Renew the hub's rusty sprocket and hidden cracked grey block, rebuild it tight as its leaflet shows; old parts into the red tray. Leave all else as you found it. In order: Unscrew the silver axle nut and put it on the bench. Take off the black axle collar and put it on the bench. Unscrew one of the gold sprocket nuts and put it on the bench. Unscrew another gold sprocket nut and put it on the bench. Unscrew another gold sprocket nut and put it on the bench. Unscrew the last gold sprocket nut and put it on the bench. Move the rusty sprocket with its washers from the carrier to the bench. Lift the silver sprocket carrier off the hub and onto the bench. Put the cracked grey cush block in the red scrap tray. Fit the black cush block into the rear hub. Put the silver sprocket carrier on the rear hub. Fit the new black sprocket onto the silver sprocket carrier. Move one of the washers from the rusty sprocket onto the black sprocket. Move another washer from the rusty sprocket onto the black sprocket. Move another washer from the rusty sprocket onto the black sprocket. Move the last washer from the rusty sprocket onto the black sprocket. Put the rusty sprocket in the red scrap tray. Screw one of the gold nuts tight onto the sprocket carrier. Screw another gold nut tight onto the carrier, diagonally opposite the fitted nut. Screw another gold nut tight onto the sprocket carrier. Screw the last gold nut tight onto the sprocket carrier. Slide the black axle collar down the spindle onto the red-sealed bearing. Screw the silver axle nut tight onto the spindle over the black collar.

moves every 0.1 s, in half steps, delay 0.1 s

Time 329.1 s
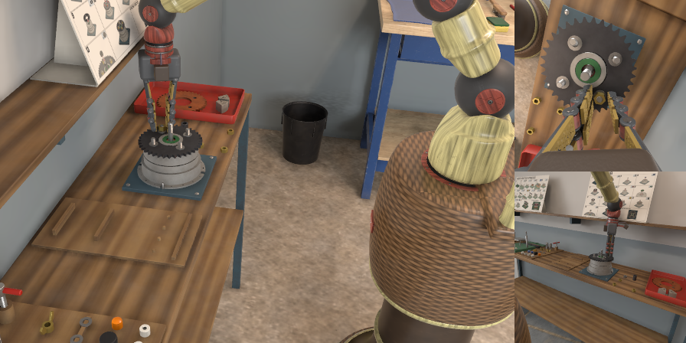C533 R449674565499600500402499480018e535557551

R497504502500592500500
R497504502500612500500
R498504501499616498493
R498504501499616498504
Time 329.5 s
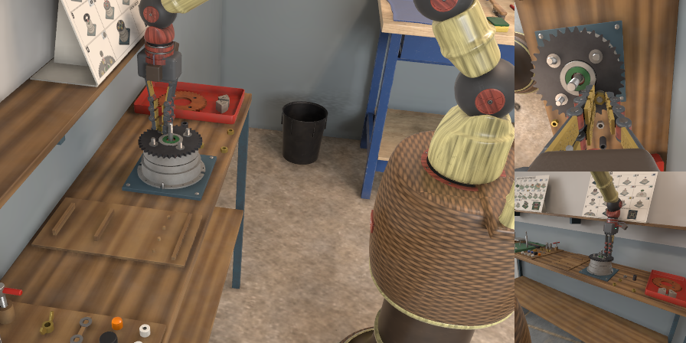C533 R449674565499600500416499554016e535557550

R498504501499614498500
R498504501499614498500
R497504499499616498500
R497504499499616498500
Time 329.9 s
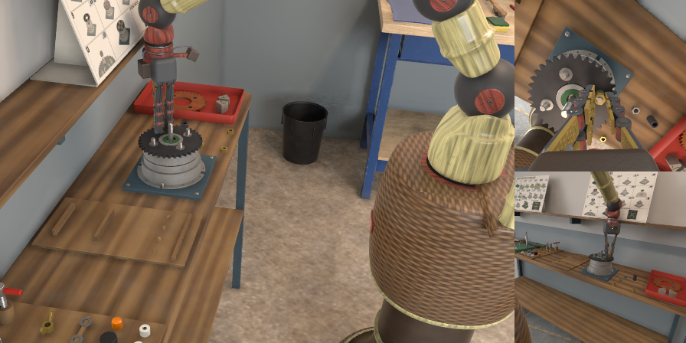C533 R449674565500600501476499597016e535557550

R497504499498616501500
R497504499498614501500
R497504499499614498500
R496504498499616498500
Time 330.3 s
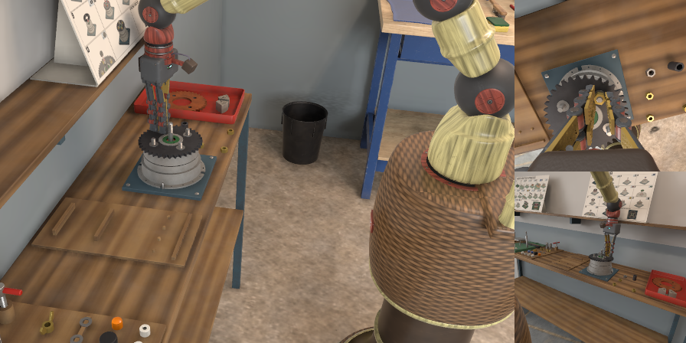C533 R449674565500600500558500581016e535558550

R495504499500616500500
R496504500498616501500
R496504500498614501500
R494504501499614498500
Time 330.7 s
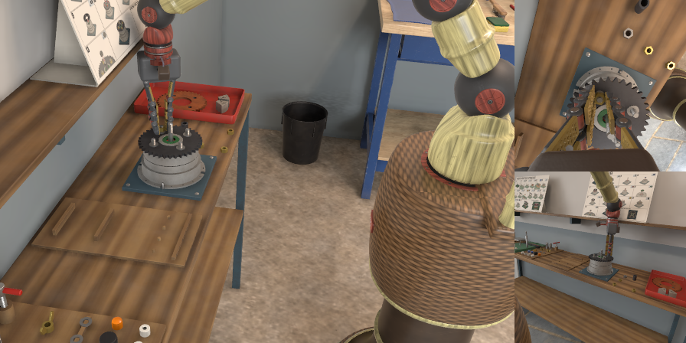C533 R449674565500600500600500508016e535558550

R494504501499608498500
R494504501500568500500
R494504501500524500500
hold
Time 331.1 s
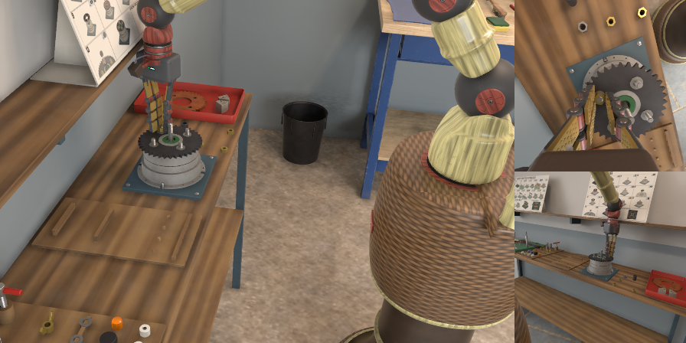C533 R449674565501600499586499448016e534558551

hold
R495504503500500500510
R495504503500500500508
hold
R495504503500492500500
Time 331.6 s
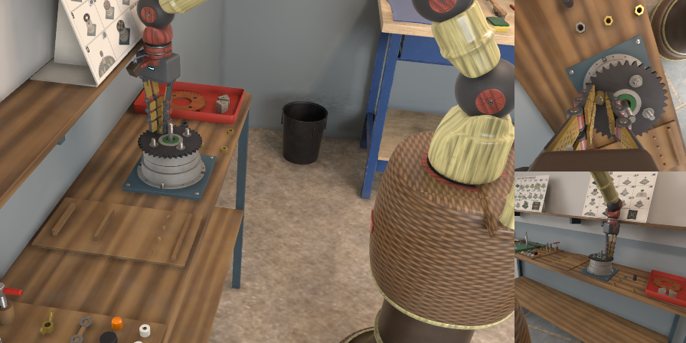C533 R449674564501600499585499448016e534558551

R497504502500452500500
R499504503500408500500
R499504503500388500500
R498504504500386500500
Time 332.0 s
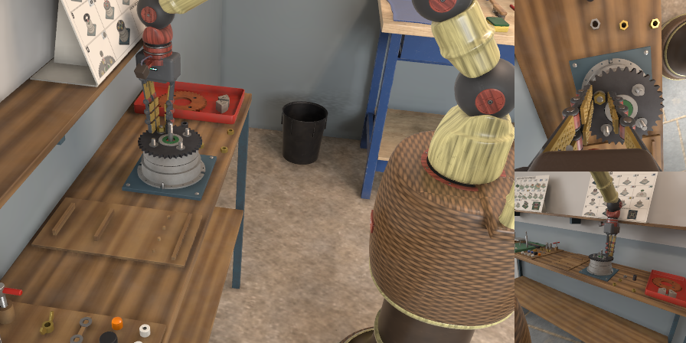C533 R449674564501600500600499492024e535558550

R497504502499386498500
R495504503499384498500
R495504503500384500500
R498504504500386500500
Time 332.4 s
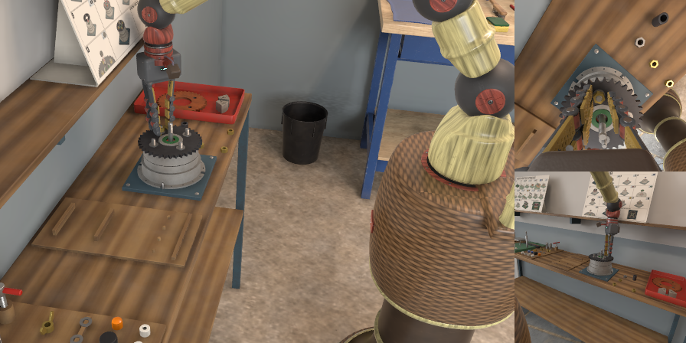C533 R449674565501600500571500571024e535558550

R498504504500386500500
R496504505500384500500
R496504505500384500500
R495504503502386499500
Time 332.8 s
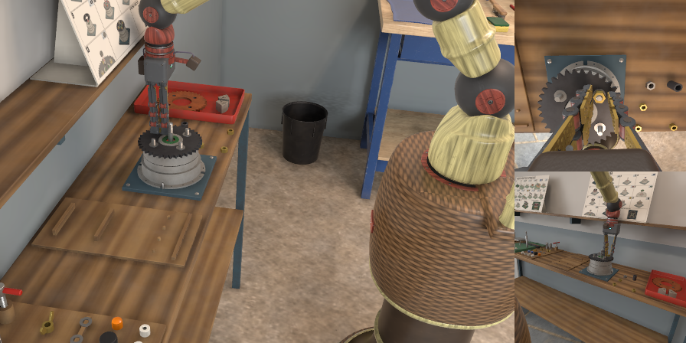C533 R449674565500600500492500600024e535557551

R495504503502386499500
R495504503499386498500
R495504503499384498500
R495504503500384500500
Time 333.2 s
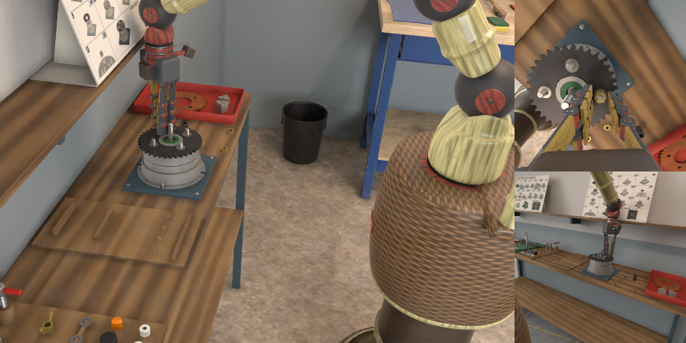C533 R449674565500600500419500558024e535558551

R495504503500386500500
R495504503500394500487
R495504503500432500500
hold
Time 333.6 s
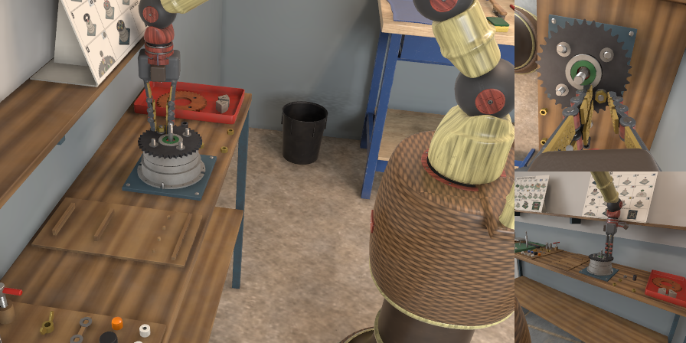C533 R449674565499600500402499482024e535558551

R497504502
R498504501500508500500
R499504503499548498500
R499504503499592498500
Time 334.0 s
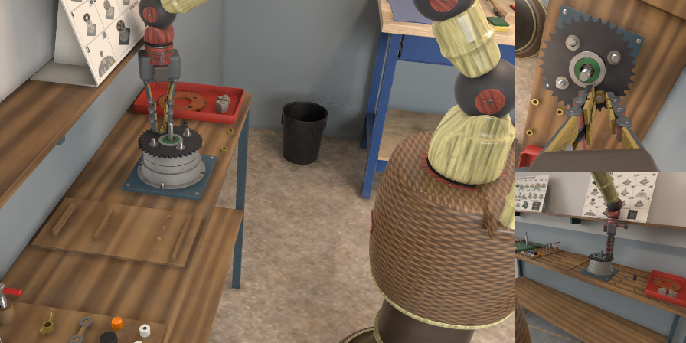C533 R449674565499600500401499484017e535557551

R498504504499612498493
R497504502499616498504
R497504502499616498500
R497504502499616498500
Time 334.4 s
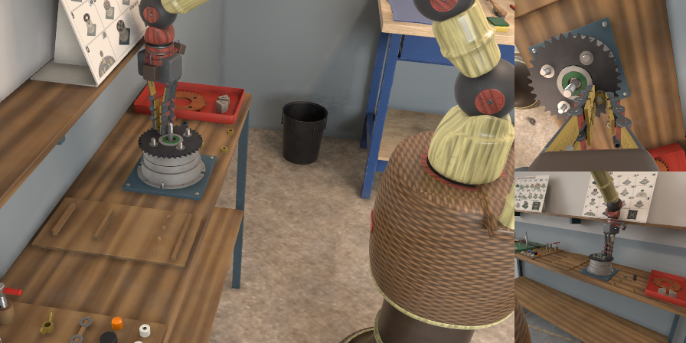C533 R449674565499600500422500563016e535557551

R498504501499614498500
R497504499499614498500
R497504499499616498500
R496504500499616498500
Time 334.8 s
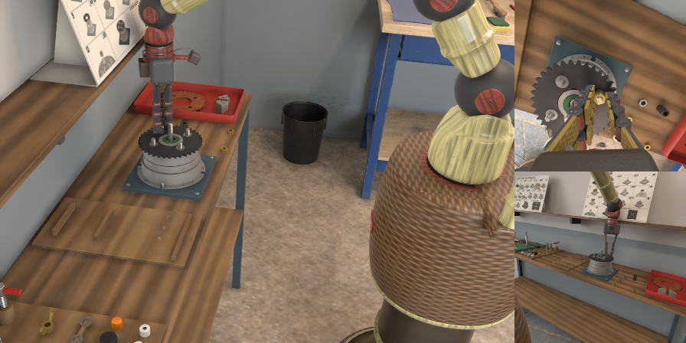C533 R449674565500600500508500600016e535558550

R496504500500616500500
R496504500500614500500
R495504499500614500500
R495504499500616500500
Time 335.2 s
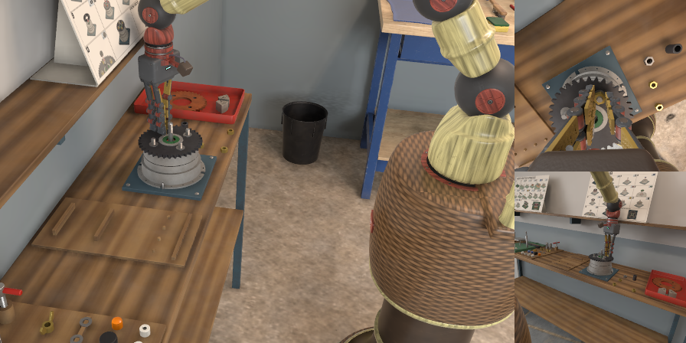C533 R449674565501600500574499567016e535558550

R494504501498616501500
R494504501498616501500
R494504501500614500500
R494504501500606500500
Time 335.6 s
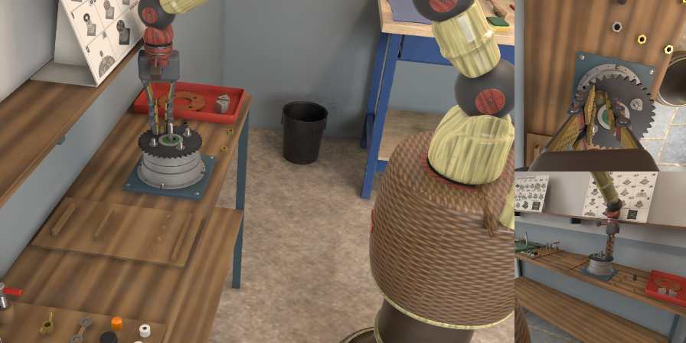C533 R449674565501600499599499486016e534558550

R494504501500568500500
hold
R495504503
hold
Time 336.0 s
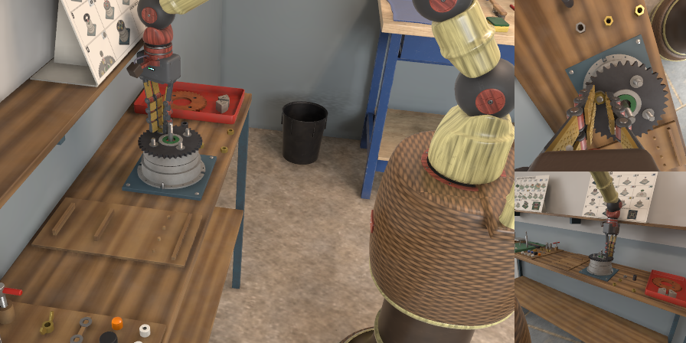C533 R449674564501600499585499448016e534558550

R495504503500500500510
R495504503500500500508
hold
hold
R497504502499492498500
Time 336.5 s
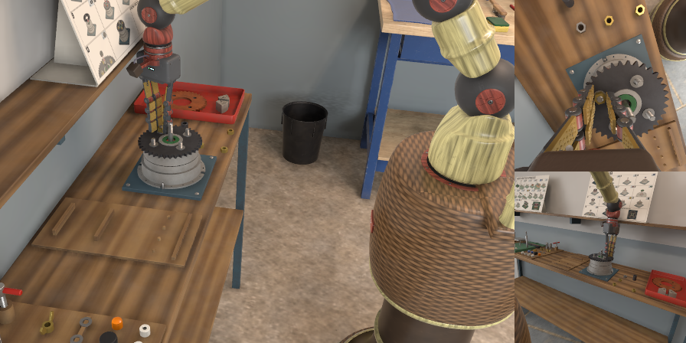C533 R449674565500600500585500448026e534558550

R497504502499452498500
R498504504500410500500
R499504503500390500500
R498504501500386500500
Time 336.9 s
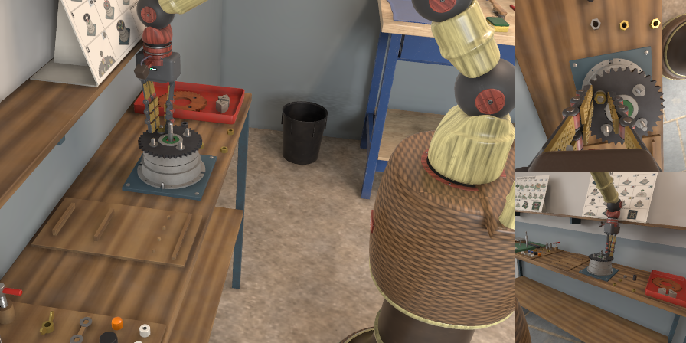C533 R449674565501600500600499491024e535558550

R497504502499384498500
R496504505499384498500
R496504505500384500500
R498504504500386500500
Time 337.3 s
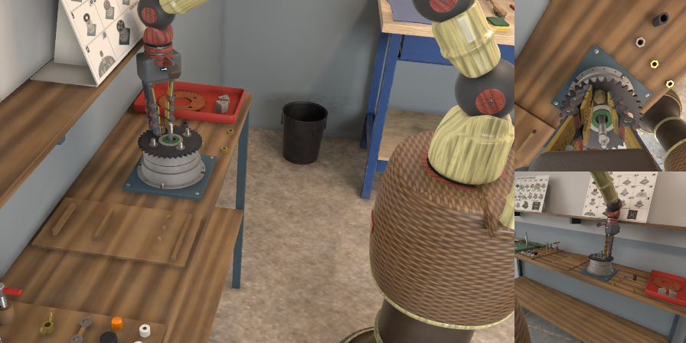C533 R449674565500600500563500578024e535558550

R497504502500386500500
R495504503500384500500
R496504505500384500500
R496504505502386499500
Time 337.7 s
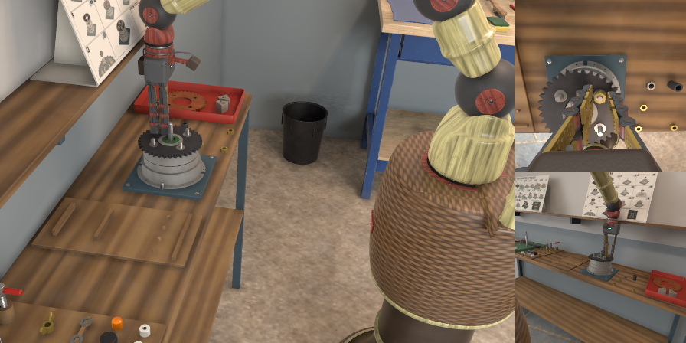C533 R449674565500600500481500598024e535557550

R495504503502386499500
R495504503499384498500
R495504503499384498500
R495504503500386500500
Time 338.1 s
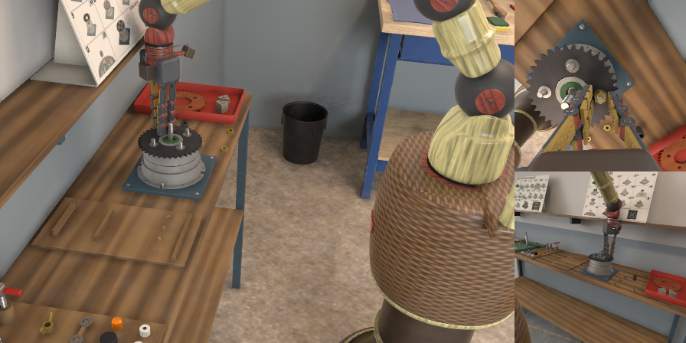C533 R449674565500600500418500558024e535558551

R495504503500386500500
R497504502500394500487
R495504503500434500500
R495504503500476500500
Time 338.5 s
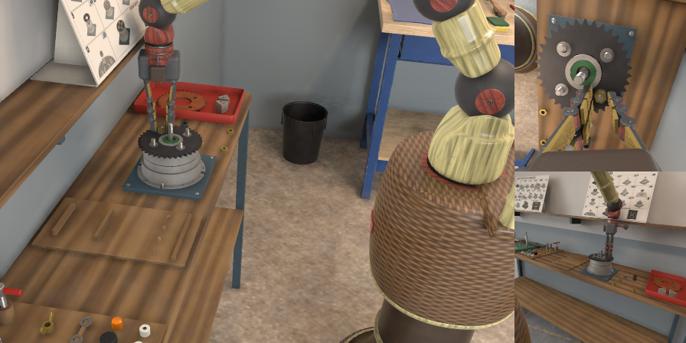C533 R449674565499600500402499483024e535558551

hold
R497504502500508500500
R497504502500550500500
R498504501499592498500
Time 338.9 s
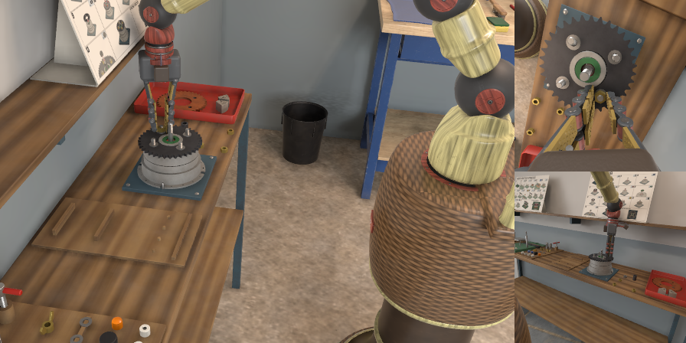C533 R449674565499600500401499485017e535557551

R498504501499612498500
R497504502499614498493
R497504502499614498504
R497504502500616500500
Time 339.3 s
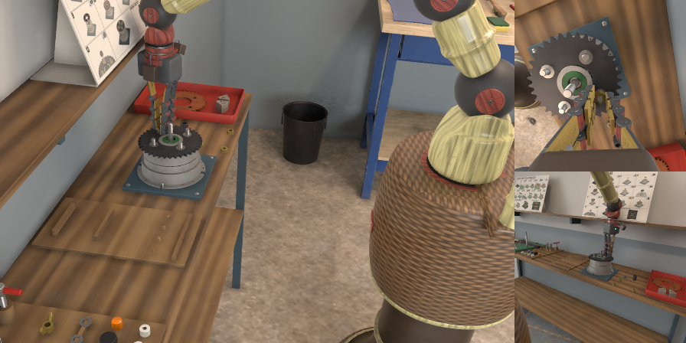C533 R449674565500600500429500570016e535558550

R497504502500616500500
R497504502500616500500
R495504503500614500500
R495504503500614500500
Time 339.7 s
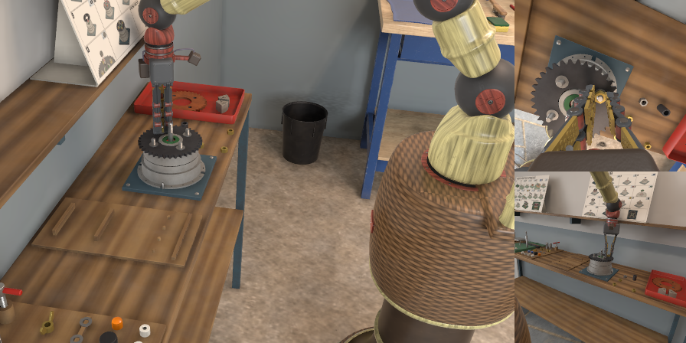C533 R449674565500600501498499600016e535558550

R495504503500616500500
R495504503500616500500
R495504503500616500500
R495504503500616500500
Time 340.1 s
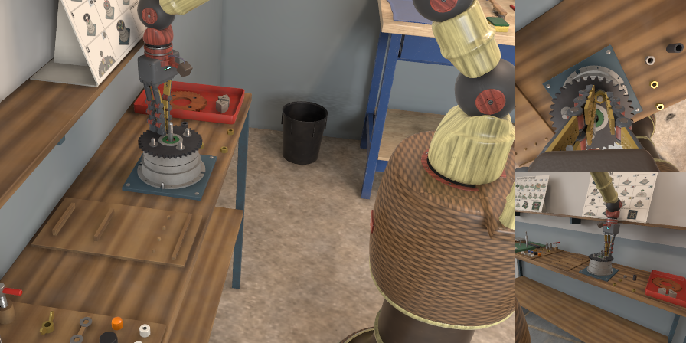C533 R449674564501600500575499567016e534558550

R495504503500614500500
R496504505500614500500
R496504505500616500500
R495504503500608500500
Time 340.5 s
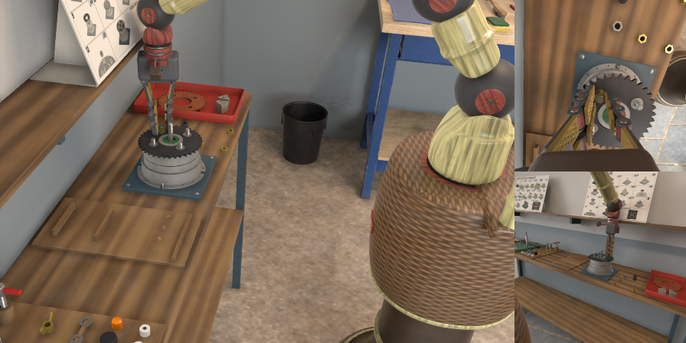C533 R449674564501600499599499486016e534558551

R495504503500568500500
hold
hold
hold
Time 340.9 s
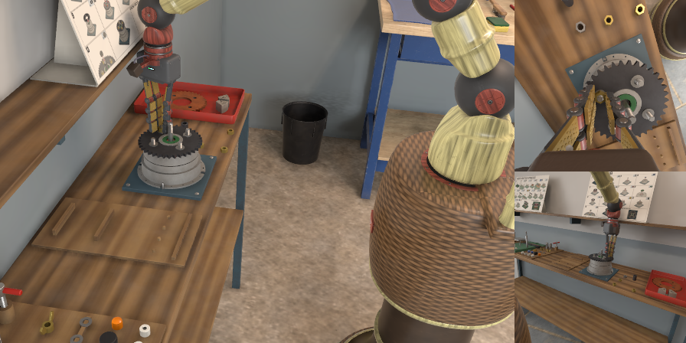C533 R449674565500600499585499448016e534558551

R497504502500500500510
R497504502500500500508
hold
R497504502500494500500
R497504502500456500500
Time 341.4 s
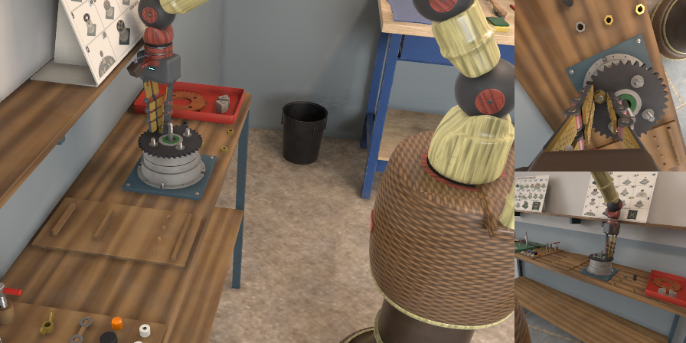C533 R449674564500600499586499449024e535558551

R497504502502418499500
R497504502502400499500
R497504502499396498500
R498504504499396498500
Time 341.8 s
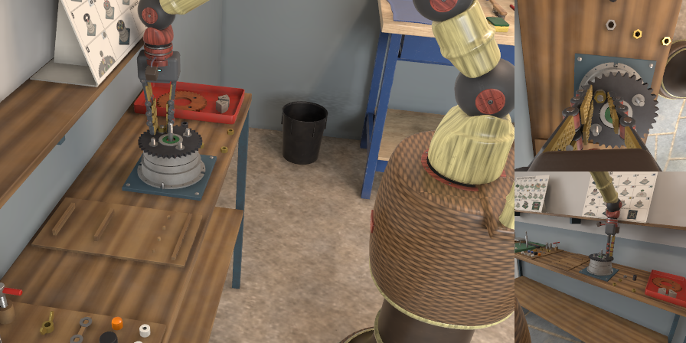C533 R449674564501600500599499516024e535558550

R498504504500396500500
R498504504500396500500
R498504504500396500500
R496504505500396500500
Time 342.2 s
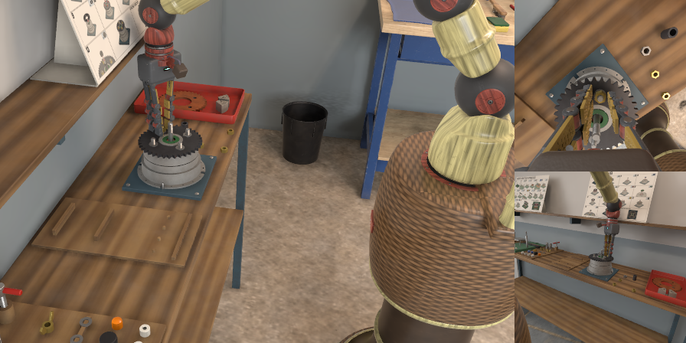C533 R449674565500600500558500581024e535558550

R496504505499396498500
R496504505501398497500
R495504503500398500500
R495504503500396500500
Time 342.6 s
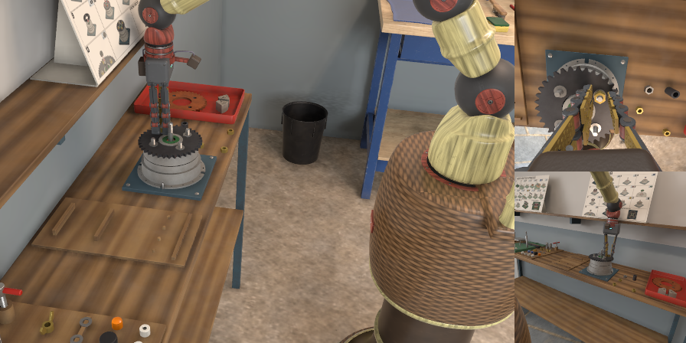C533 R449674565500600500484500599024e535558550

R496504505500396500500
R495504503500396500500
R495504503500404500484
R495504503500440500500
